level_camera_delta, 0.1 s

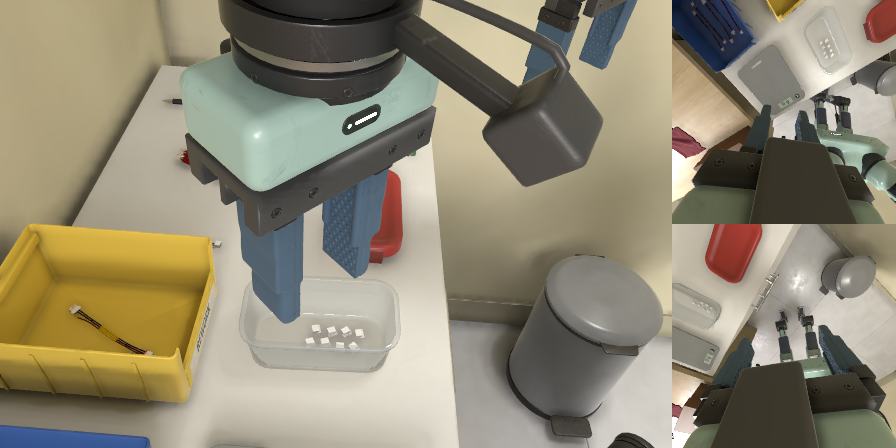R 240 274 498, 0 100 0, 75 0 66, 94. L -3 227 193, -1 100 0, 75 0 66, 37. Camera 532, 3 71 71, 100 -4 0

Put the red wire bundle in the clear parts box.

R535500521 L489522541506497506497
